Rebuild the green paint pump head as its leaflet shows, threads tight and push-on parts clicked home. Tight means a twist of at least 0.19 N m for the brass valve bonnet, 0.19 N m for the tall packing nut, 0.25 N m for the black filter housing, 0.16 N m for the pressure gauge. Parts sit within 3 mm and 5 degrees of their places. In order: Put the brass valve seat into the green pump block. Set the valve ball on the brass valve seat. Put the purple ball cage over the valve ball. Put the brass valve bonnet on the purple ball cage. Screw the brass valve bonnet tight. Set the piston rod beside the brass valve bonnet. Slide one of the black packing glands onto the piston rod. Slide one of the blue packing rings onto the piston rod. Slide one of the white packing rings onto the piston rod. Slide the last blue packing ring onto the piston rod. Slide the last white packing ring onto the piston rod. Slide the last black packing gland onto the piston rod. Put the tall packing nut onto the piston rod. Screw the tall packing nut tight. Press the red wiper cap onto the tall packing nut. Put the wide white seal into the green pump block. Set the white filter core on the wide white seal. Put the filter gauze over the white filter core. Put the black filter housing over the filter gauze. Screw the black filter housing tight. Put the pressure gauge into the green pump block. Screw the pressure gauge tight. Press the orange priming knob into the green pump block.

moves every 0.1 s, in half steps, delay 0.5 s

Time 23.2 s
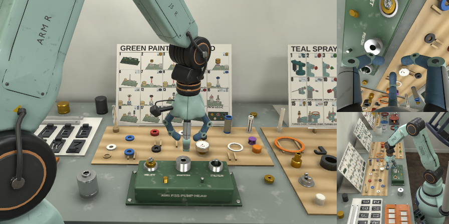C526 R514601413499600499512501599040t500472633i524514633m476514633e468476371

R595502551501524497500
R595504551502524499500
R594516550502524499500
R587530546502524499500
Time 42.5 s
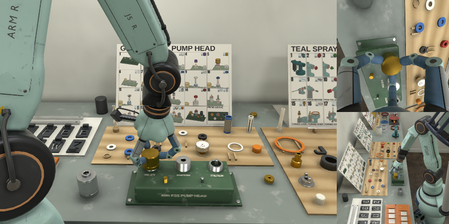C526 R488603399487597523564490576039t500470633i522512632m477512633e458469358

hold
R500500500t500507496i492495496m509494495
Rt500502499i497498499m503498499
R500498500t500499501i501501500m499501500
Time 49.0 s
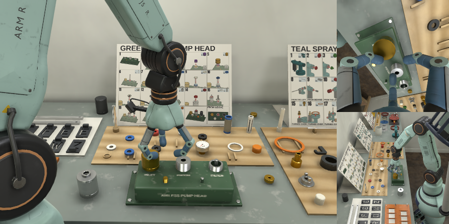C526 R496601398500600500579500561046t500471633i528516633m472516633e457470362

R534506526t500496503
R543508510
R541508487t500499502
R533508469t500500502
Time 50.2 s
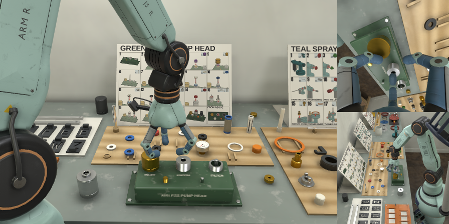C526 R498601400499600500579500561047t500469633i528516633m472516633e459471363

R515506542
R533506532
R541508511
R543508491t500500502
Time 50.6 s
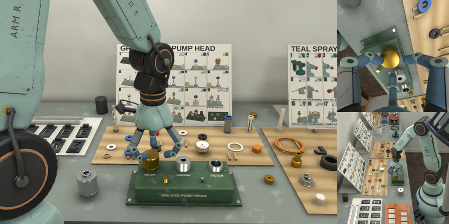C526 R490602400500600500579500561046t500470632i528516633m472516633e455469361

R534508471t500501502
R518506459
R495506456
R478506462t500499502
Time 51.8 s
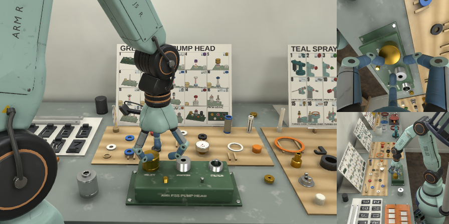C526 R492602398500600500579500561045t500473631i528516633m472516633e455469361

R495490499t500489507
R486492499t500491505
R478496501t500496501
R485500502t500503498
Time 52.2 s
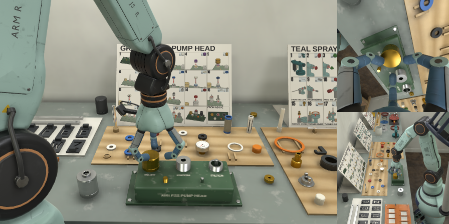C526 R491602398500600500579500561047t500471631i528516633m472516633e455469361

R496508500t500505497
R500522500
R500530500
R500520500
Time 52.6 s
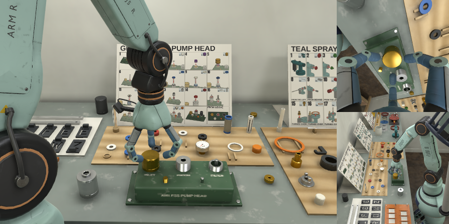C526 R489600398500600500579500561056t500460638i530517636m470517636e453468359

R500508500
hold
hold
R500500500500504500500t500502498i496497497m504498497
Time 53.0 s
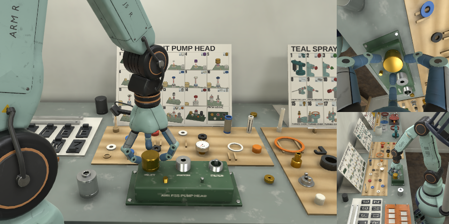C526 R488604398500600500579500561053t500465635i530517636m470517636e455470362

R500500500500506500500t500504497
R500500500500506500500m504498497
R500500500500508500500t500503499i497499499m503498499
R500500500500514500500t500502500i495498500m504497500
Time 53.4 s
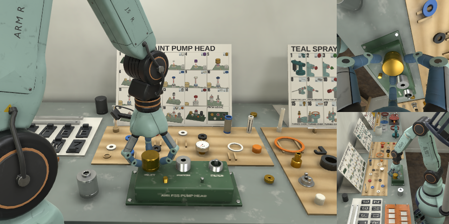C526 R488605398500600500579500561053t500466635i530517636m470517636e456470363

R500500500500522500500t500502500i495498500m504497500
R500500500500530500500t500498501i498499499m501499499
R499500498500538500500t500502499i494497496m506496496
R499500498501544502500t500506498i489495493m510493493
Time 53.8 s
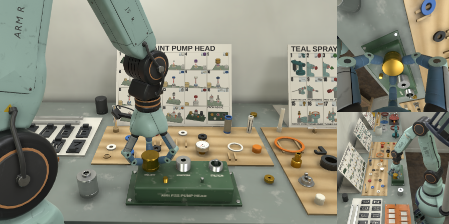C526 R488605398500600500582500557044t500469633i526515633m474515633e456470363

R499500498501544502500t500508497i486494492m513492492
R499500498500544500500m511491493
R497498499500544500500i488496494
R497498499500544500500
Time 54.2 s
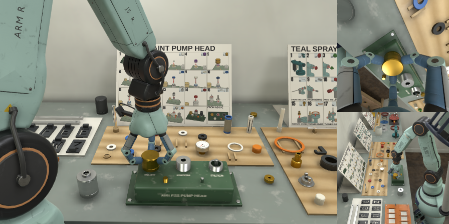C526 R488605398500600500593500538042t500470633i525513633m476515633e456470363

R497498499500542500500
R497498499500532500500i487497494m509489493
R497498499500522500500m509488493
R500500500500498500500
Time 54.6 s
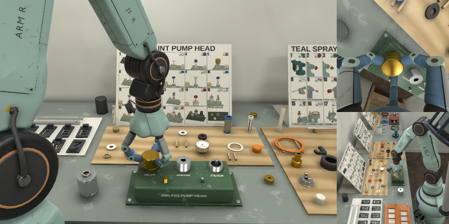C526 R488606398500600500600500510039t500472633i524511632m478516632e456470363

hold
hold
Ri487498494m509488493
hold
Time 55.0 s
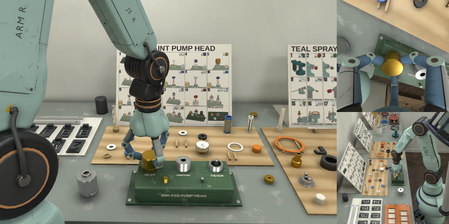C526 R488606398500600500598500483039t500472633i525510632m479518632e456470363

Rt500505498i490498496m508492495
R497498499t500502499i496499498m503496498
Rt500499500i501500500m499500500
Rt500497500i503501500m497501500
R497494499t500496501i503502500m496502501
R495474507
R490454519t500498500
R479450543
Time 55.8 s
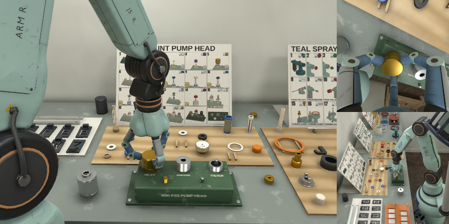C526 R488605398500600499599500487039t500471633i524511632m478517632e456470363

R466456569i501502501m499499500
R457468585m499498500
R456480591i500503501
R454486592m499499500
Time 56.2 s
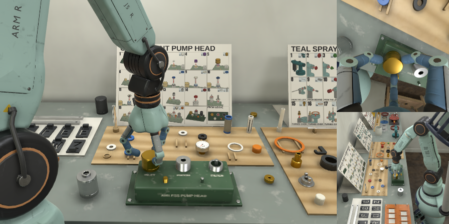C526 R487600400500600500599500487047t500467634i528513632m474519633e453468360

R454486592m499499500
R454488592503500501500
R456488591
R454488592
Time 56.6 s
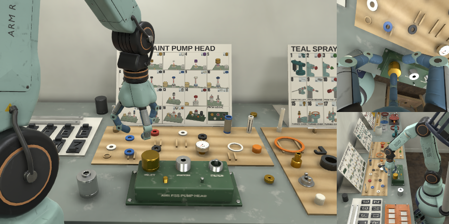C526 R478593417500600499599500487048t500467633i528515633m473517633e450469362

R453488590
R454492592
R456498588
R465512567
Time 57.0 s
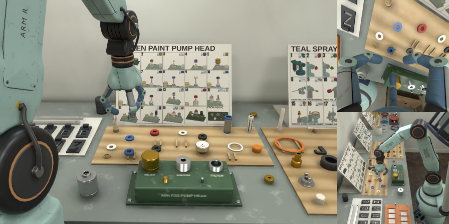C526 R468590437501600500599499487049t500467633i528516633m472516633e449473372

R477524544
R490520522
hold
hold
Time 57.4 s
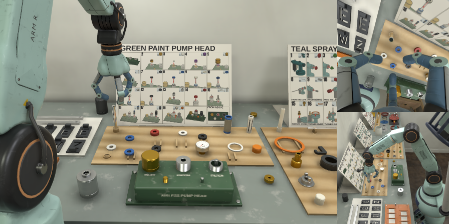C526 R457588457501600499599499487049t500467633i528516633m472516633e447479384

R501500497
hold
hold
hold
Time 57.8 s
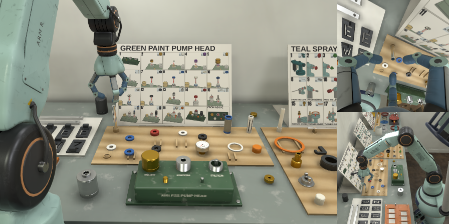C526 R454592463500600500599500487049t500467633i528516633m472516633e446483389

R502508499t500505500i496498500m504498500
R503516498
R503520498i495497500
R503522501i495497500m505497500
R501522502t500507500i495497500m505497500
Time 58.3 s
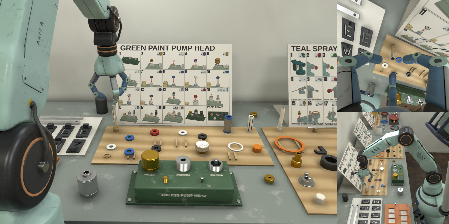C526 R454592462500600500599500487049t500467633i528516633m472516633e446483389

R500522500i495497500
R500520500i495497500m505497500
R500518500t500503500i495497500m505497500
R500512500t500503500i495497500m505497500
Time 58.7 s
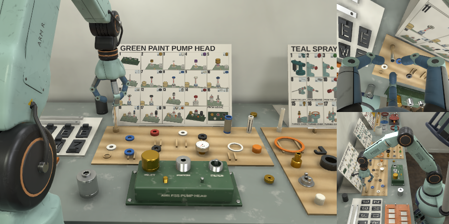C526 R455595462500600500599500487040t500472633i523514633m476514633e446484390

R500506500t500503499i495497499m505497499
R500504500t500504499i495497499m505497499
Rt500504500i495497500m505497500
Rt500504500m504497500
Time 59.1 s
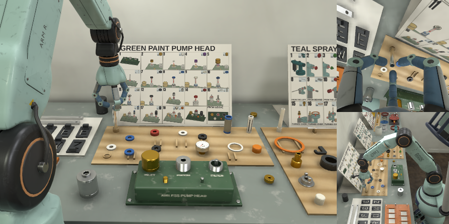C526 R455600462500600500599500487026t500478633i517510633m482511633e447486392

Rt500504500i496498500m504497500
Rt500504500i495497500m505497500
Rt500500499i499499499m501499499
Rt500503498i495497496m505497496
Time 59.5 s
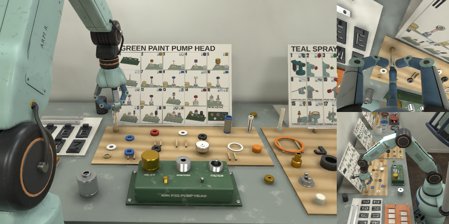C526 R455601462500600500599500487014t500483632i511507632m487507633e447486393

Rt500506495i492495492m509495492
Rt500508495i490494491m511494491
hold
Ri491495493
hold
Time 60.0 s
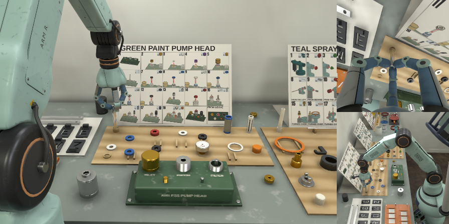C526 R455601462500600500599500487009t500485633i509505634m490505634e447486393

hold
R500470500
R504442495
R522436471
R546444443
R561456425
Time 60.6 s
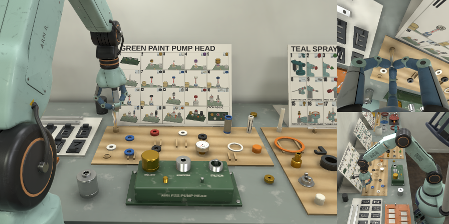C526 R455601462500600500599500487007t500486632i508505632m491505632e447486393

R565472421
R567478417
R567480417
R568480419
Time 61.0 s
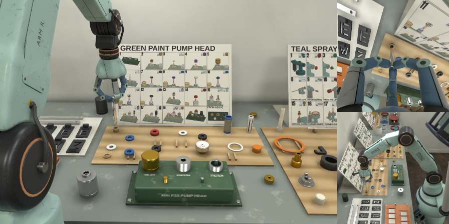C526 R458590458500600500599500487007t500486632i508505632m491505632e448479383

R568482419
R567482417
R567480417
R569480416
